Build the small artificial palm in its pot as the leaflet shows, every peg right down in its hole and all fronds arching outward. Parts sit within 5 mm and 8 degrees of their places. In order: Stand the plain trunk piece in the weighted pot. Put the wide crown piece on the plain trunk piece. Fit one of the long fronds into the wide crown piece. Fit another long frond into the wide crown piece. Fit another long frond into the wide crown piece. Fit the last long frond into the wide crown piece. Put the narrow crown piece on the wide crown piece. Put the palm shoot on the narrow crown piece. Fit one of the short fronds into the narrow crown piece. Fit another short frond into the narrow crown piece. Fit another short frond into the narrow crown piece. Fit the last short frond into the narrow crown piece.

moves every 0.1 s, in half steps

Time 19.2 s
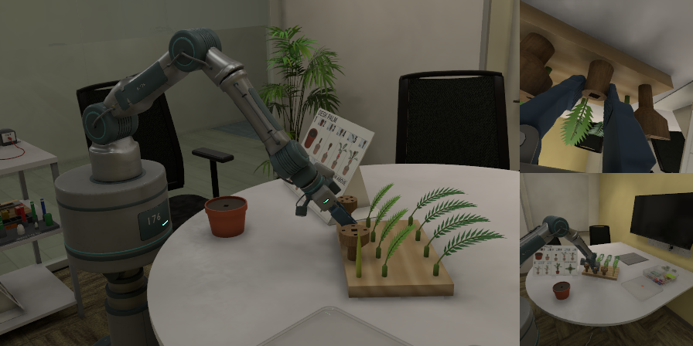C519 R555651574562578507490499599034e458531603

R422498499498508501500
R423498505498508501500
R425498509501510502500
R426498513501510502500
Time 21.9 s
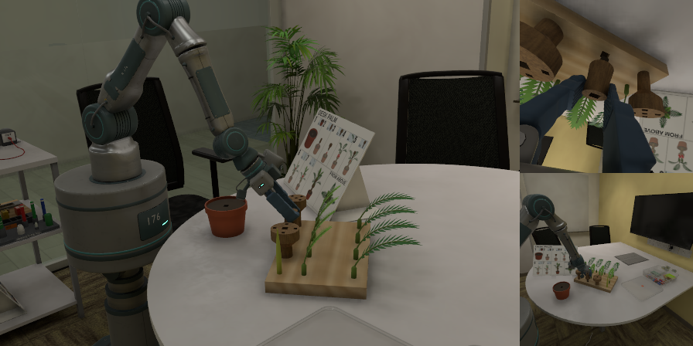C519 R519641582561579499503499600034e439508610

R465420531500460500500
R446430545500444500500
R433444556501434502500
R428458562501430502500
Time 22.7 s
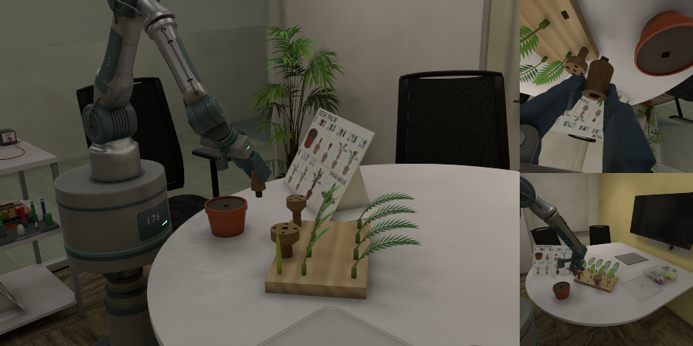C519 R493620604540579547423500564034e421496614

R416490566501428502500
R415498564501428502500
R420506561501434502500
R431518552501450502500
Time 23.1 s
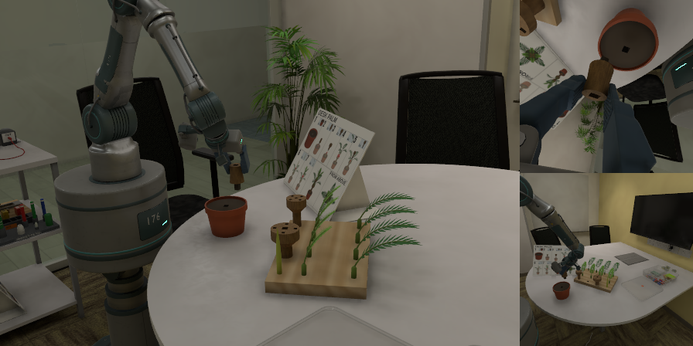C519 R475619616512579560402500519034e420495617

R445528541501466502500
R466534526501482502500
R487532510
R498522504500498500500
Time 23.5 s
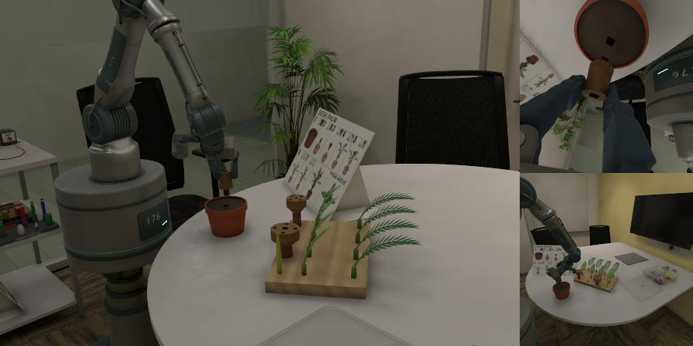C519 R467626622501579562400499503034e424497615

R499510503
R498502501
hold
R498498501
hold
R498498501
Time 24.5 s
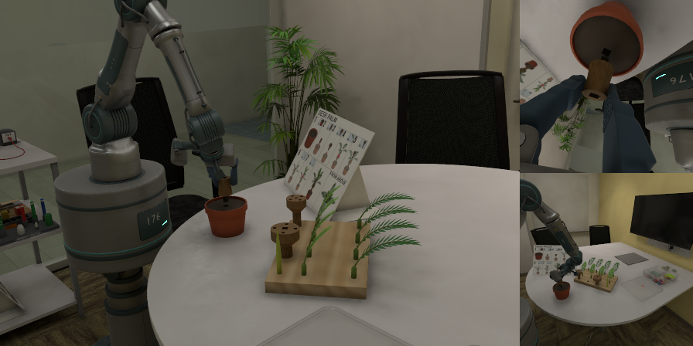C519 R467630618501578562400499503034e426499612

R497506492500502500500
R499506498
R498508501
R498512501
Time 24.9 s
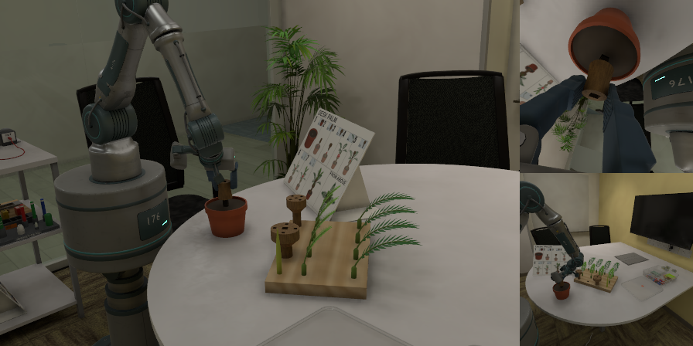C519 R467632617502578562400499504034e427501610

R498518501
R499524503
R499522503
R498518504
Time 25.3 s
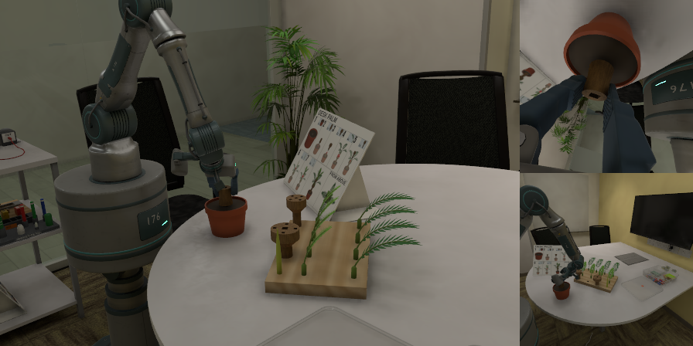C519 R467637617502578562400499504034e430503608

R497510502
hold
hold
R498500504500500500512
hold
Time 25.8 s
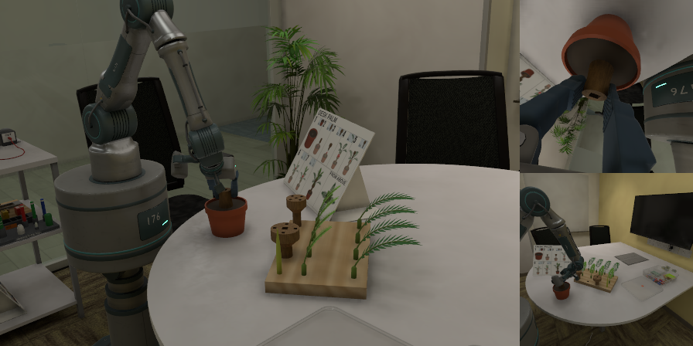C519 R467638617502578562400500504034e430504607

hold
hold
hold
hold
R499494498
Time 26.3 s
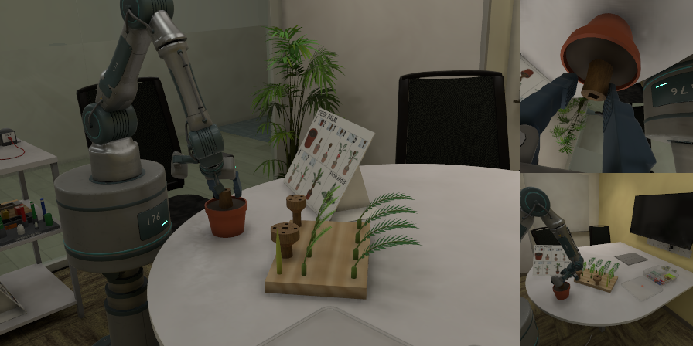C519 R466638617502578562400499504046e430504607

R495482489
R493468478
R493456466
R500448458498504501500
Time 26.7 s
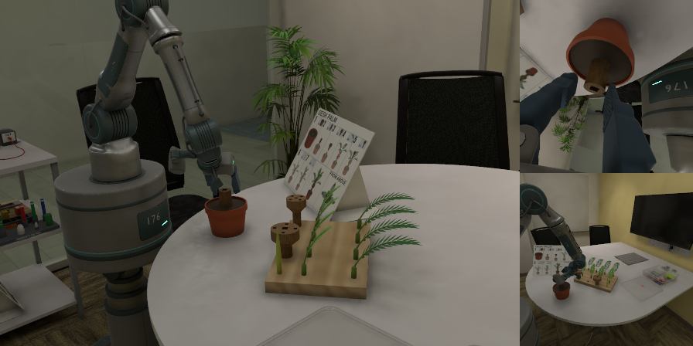C519 R466632613502578562400500504046e426502607

R516446446490522504500
R533448435483544503500
R548460430478560507500
R560474430474570511500
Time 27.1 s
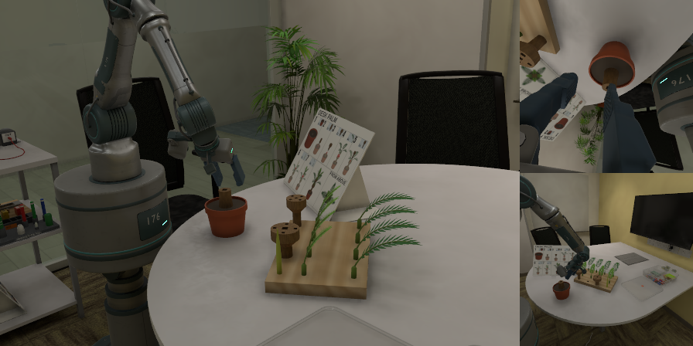C519 R472622599516585551406498533046e418496612

R566484433473574514500
R568488434475574516540
R569496436478574518500
R571502437480574522500
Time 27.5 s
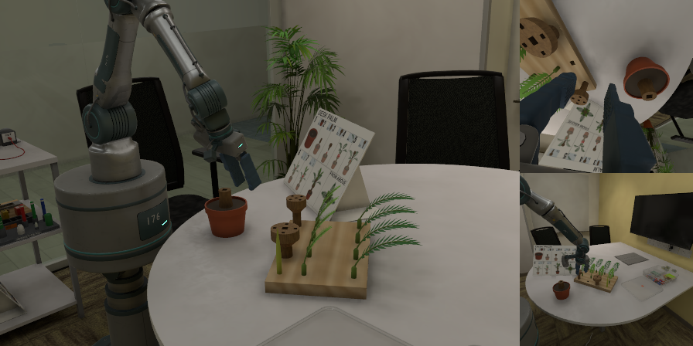C519 R487620584525594523437498578056e419495616

R572508441484574524500
R571512444488576526500
R568518446491574527500
R564526451495570526500
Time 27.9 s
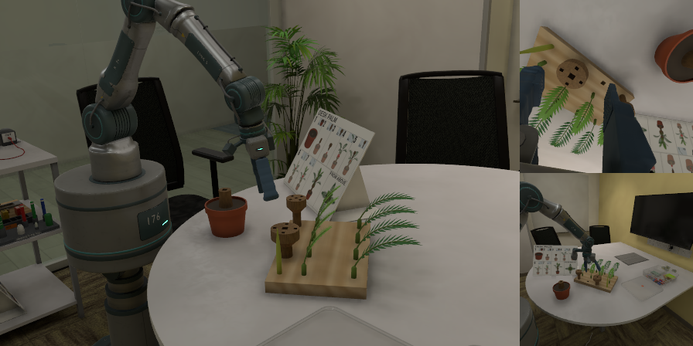C519 R503623572512599504489498599086e432502614

R557536460499558522500
R546542469500542514500
R526542481498522508500
R510536494498508501500
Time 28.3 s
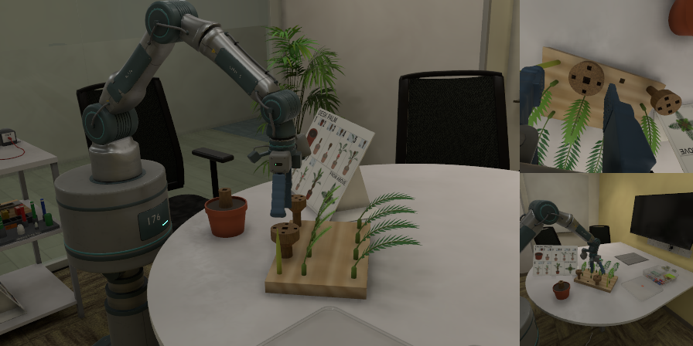C519 R513631565500600502521498598086e445515607

R501524502
R499512503
R499504503
hold
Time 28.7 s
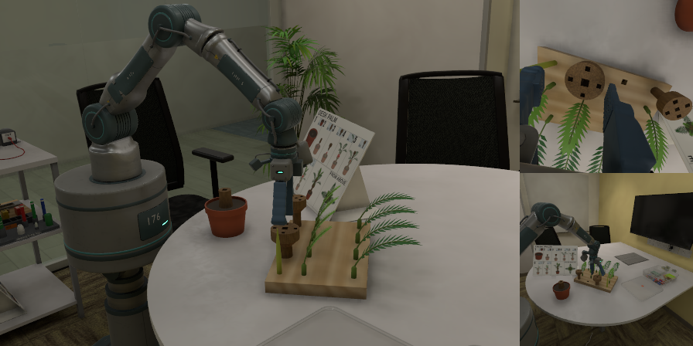C519 R513636565500600501522499597086e447516607

hold
R499508503498498501500
R501520502498496501500
R503534501
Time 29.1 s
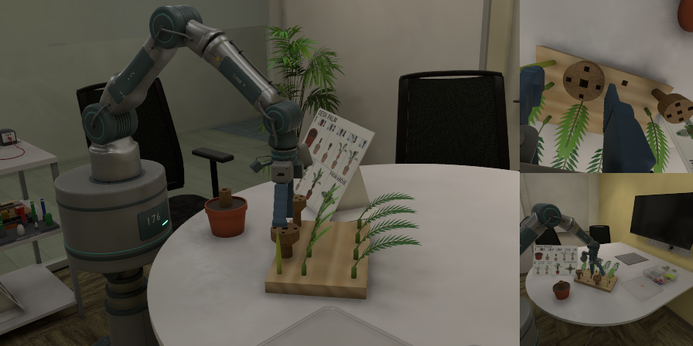C519 R514638565500600501521499598086e448517606

R500540500
R497536499
R496526498
R498512497
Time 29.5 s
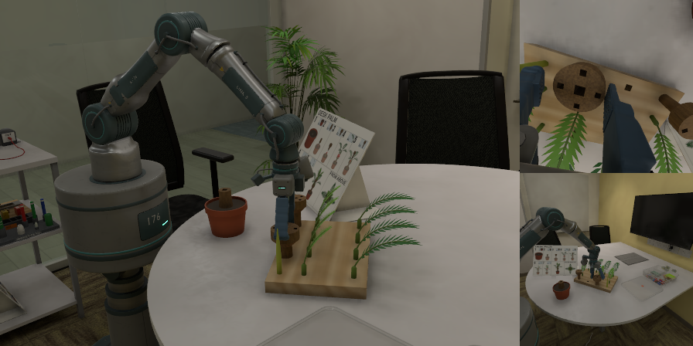C519 R514646564500600501521499598086e451521604

hold
R499498498
R497498499500500500460
R498498501500500500460
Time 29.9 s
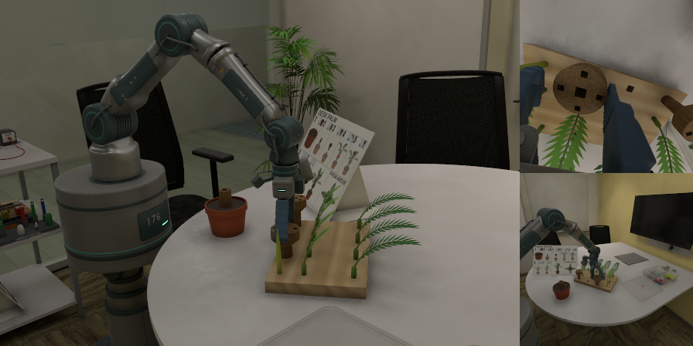C519 R514647564500600501521499598086e451522604

R498498501500500500460
R498498501500500500460
R498498501500500500490
R498498501500500500490
R498498501500500500490
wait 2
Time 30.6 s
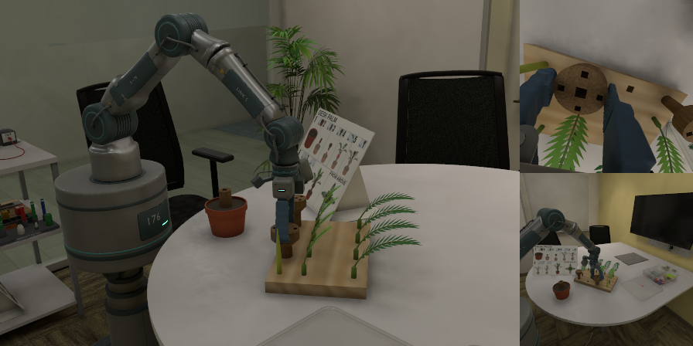C519 R513647564500600501521499598073e451522604

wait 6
R494498506500504500500
R490498511500512500500
R480498522500518500500
R473498529500524500500
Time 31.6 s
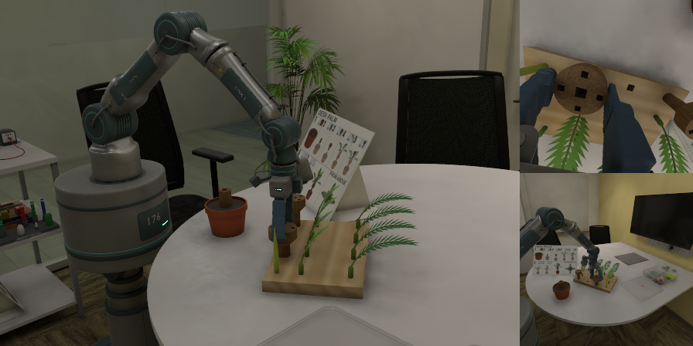C519 R513647565500600500526500597073e450520605

R462498533501528502500
R454498531501534502500
R448498526500534500500
R445498518500534500500
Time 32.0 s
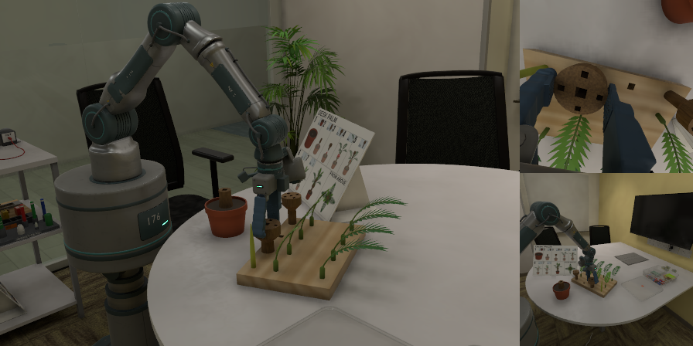C519 R503647571500600500548500588073e445514608

R441498508500532500500
R439498500500530500500
R437500490500528500500
R440500483500524500500
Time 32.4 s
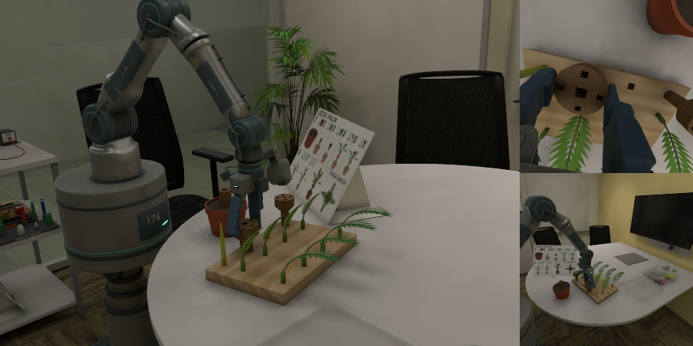C519 R490647571500600501565499576073e439510607

R440500476498520501500
R440500469498516501500
R445500461500514500500
R451500455500512500500
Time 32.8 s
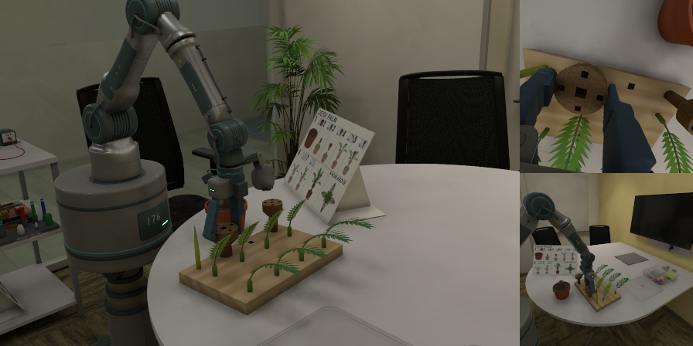C519 R480647566500600501573499569073e433507604

R460500459498510501500
R471500464
R481498474497504499500
R489498483
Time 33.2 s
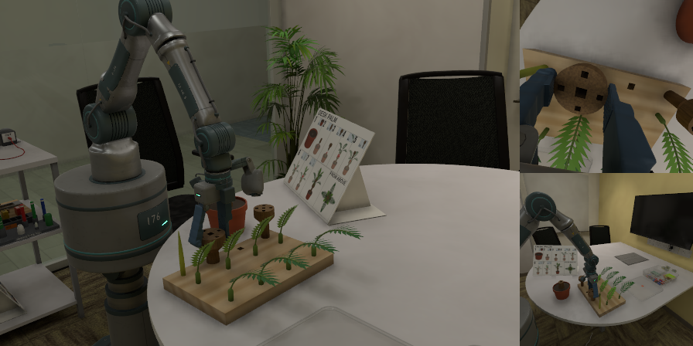C519 R472647557500600501576499565073e430508600

R494498494498498501500
R498498501498494501500
hold
R498498501
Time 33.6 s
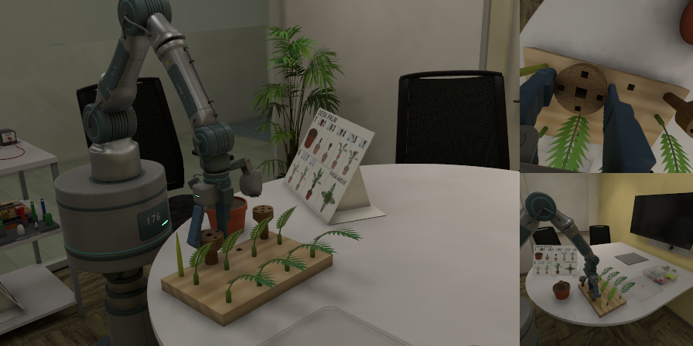C519 R472647556500600501575500566073e430508600

R498498501499498498500
hold
hold
R500480500
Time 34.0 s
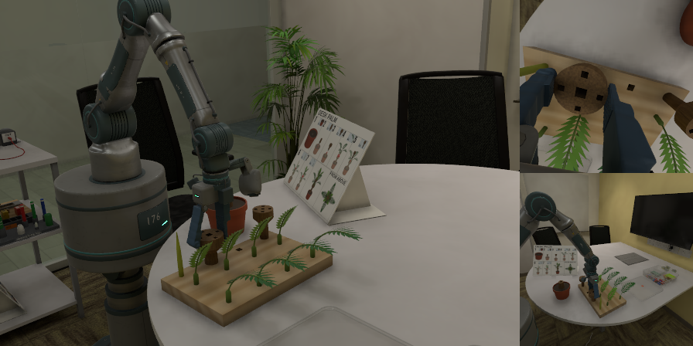C519 R472647557500600501575499567073e429508600

R500460500
R499440503
R500430507498498501500
R502420527498492501500
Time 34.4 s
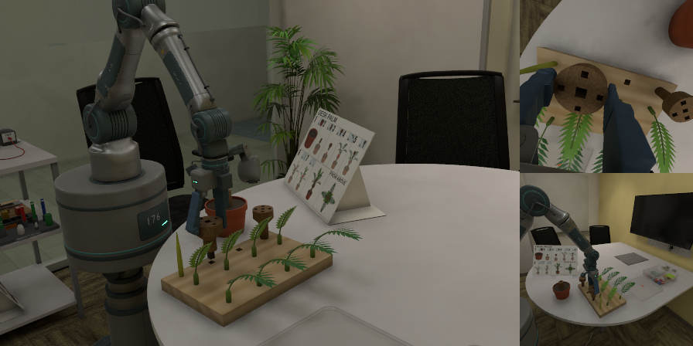C519 R472636557500600500574500567073e425502605

R506416548500486500500
R508420566500480500500
R510430576501476502500
R511442585501474502500
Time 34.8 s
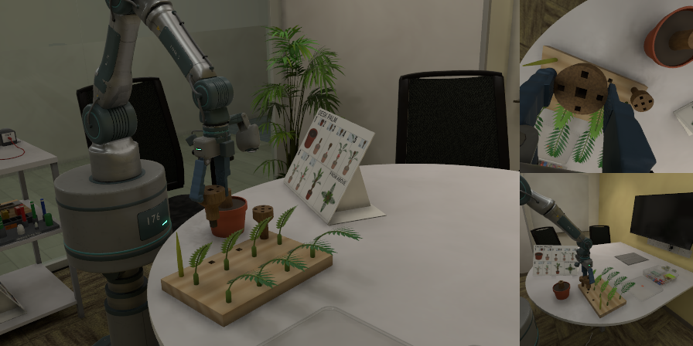C519 R473619569500600500564500577073e418494618

R511450590503474501500
R511454594503474501500
R513458596503474501500
R513466596503474501500
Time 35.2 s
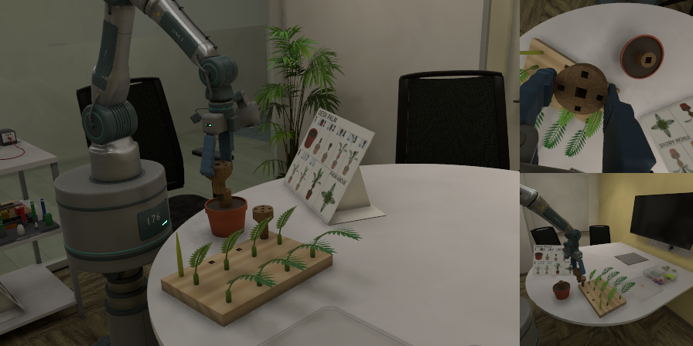C519 R476609589500600500548500588073e411488631

R512472599503476501500
R513478600501476502500
R512484599500476500500
R511498590502480499500
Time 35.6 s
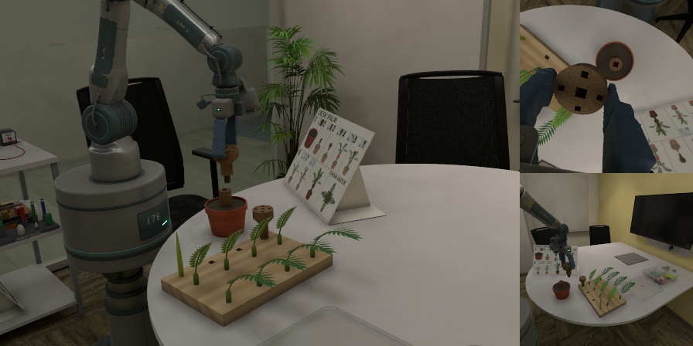C519 R478605607499600499533501594073e405486639

R509514575504488500500
R506528543503494501500
R502532518
R499524506
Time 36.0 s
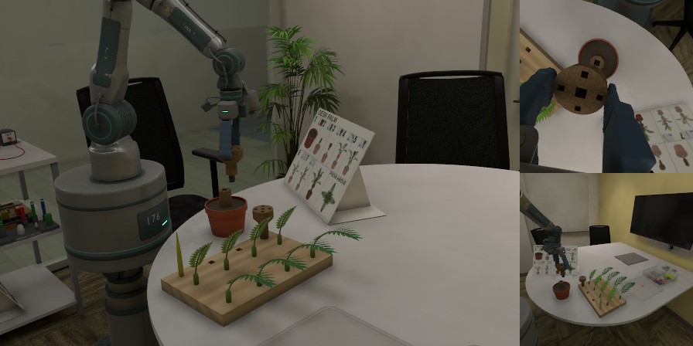C519 R479610620499600500526500597073e408486641

R498512501
R497504499
hold
hold
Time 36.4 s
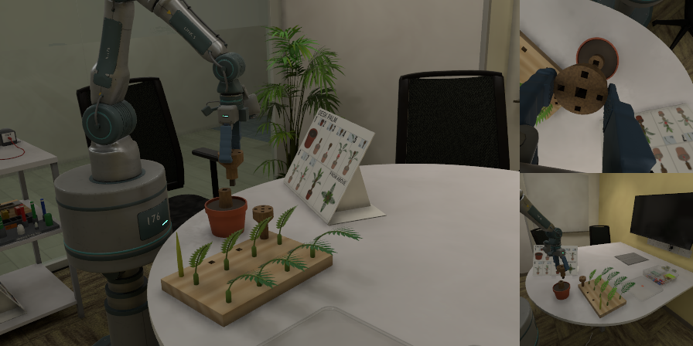C519 R479612621499600500526500597073e409487640

hold
R484502505
R469506510502500499500
R467506511
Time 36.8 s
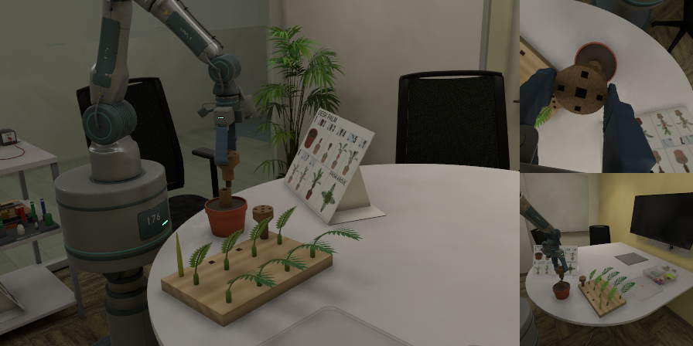C519 R475613622499600501526499597073e407486641

R475506509
R487506506
R495506503
R498508501
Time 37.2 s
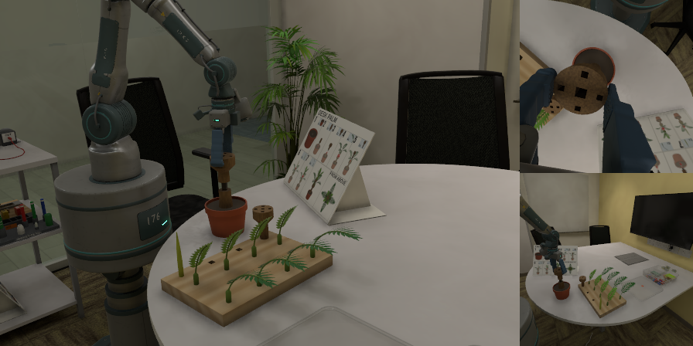C519 R473615623499600501526499597073e406486641

R497512499
R497518499
R498522501
R498520501499500498500
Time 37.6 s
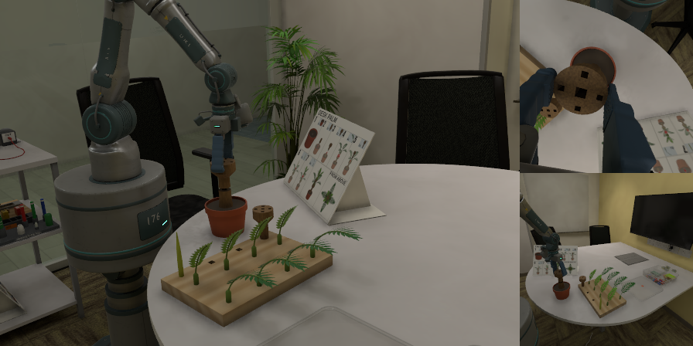C519 R473620623499600501526499597073e409487640

R498516501
R498508501
hold
hold
R498500501502500499511
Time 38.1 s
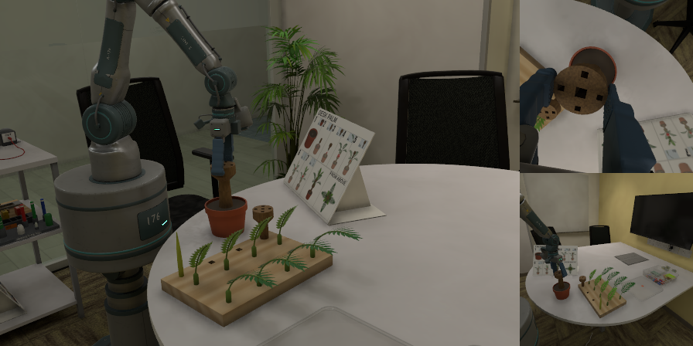C519 R473621623500600500526500597073e411487640

hold
hold
hold
hold
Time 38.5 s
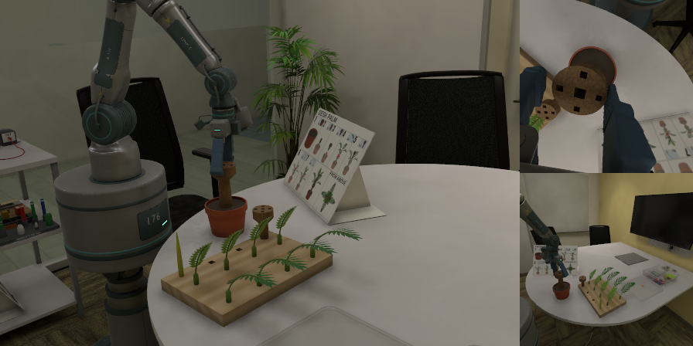C519 R473622623500600501526499597085e411487640

hold
R498494501
R499480503
R500462504
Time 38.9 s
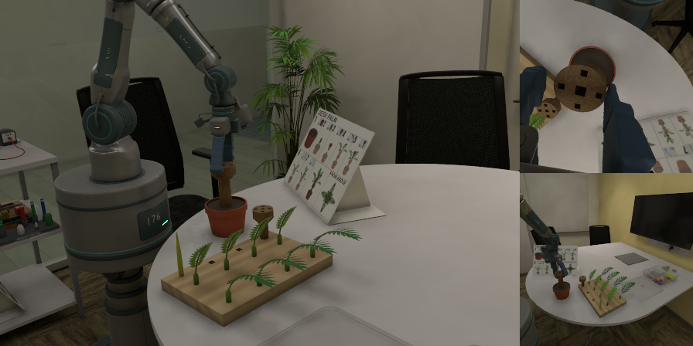C519 R473619623500600501526499597085e409487640

R499446503
R499442494
R498450466
R499464437500502500500
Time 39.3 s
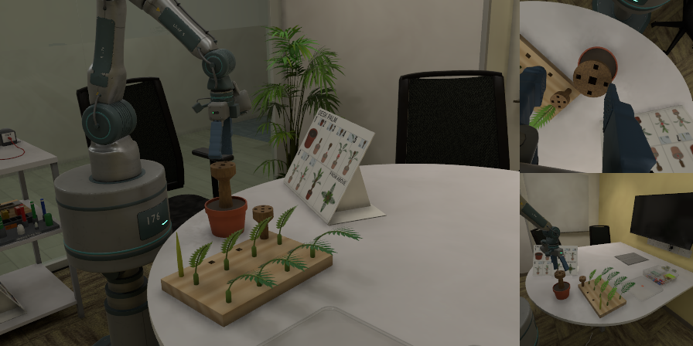C519 R473609620500600501526499597085e402485642

R498478414500506500500
R499486400498508501500
R499492392498508501500
R499498392497510499500
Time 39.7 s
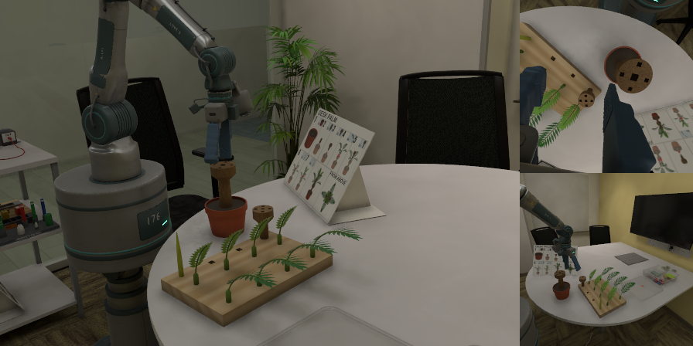C519 R474606597500600502531498595085e405486636

R500502394497512499500
R500502394497512499500
R500504394496510498500
R500506394496510498460
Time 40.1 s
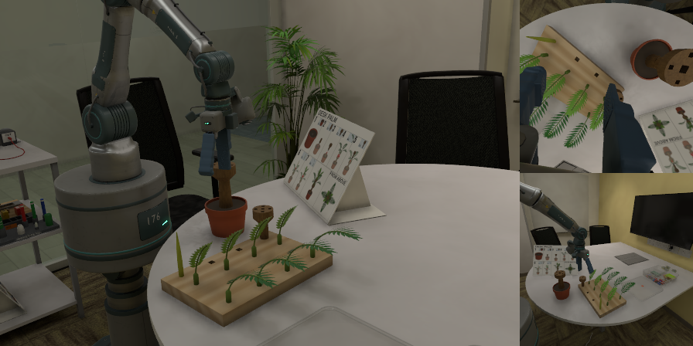C519 R475607574502600501539498592085e411489626

R500510394497510499460
R500512394497512499460
R500514394496512500500
R501514396494510499460
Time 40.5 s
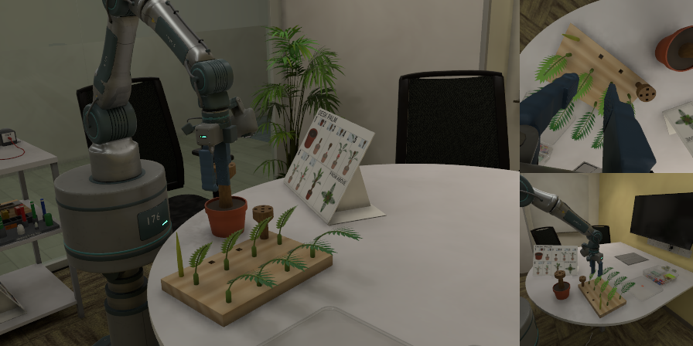C519 R476610551502600500547499589039e417495613

R501518396496510498475
R502522397497510499500
R502526397497510499500
R503530399496512498500
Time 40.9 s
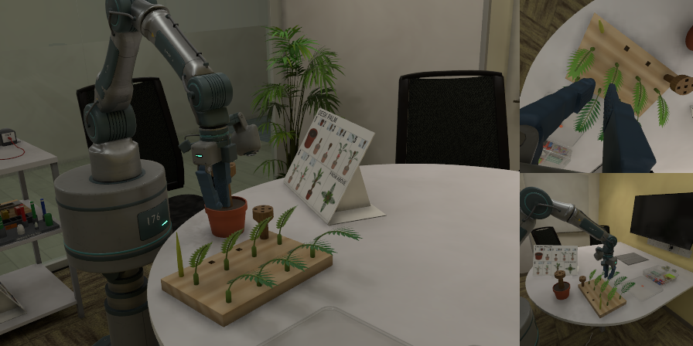C519 R477615528503600499553499585020e422505598

R501536403496512498500
R502546409496510498500
R503564425496510498500
R503580444497510499500
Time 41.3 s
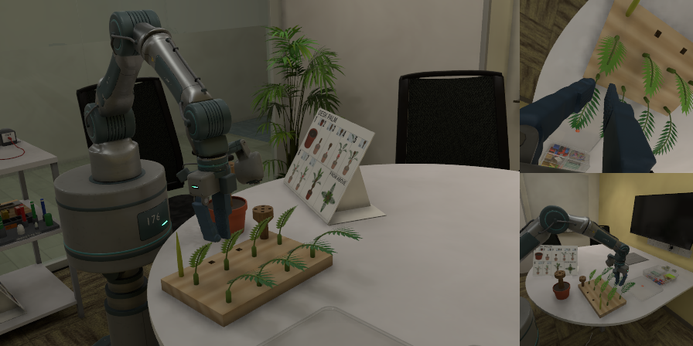C519 R478627509504600498560499580020e426518584

R504584469
R504578491497502499500
R503560501
R501542502
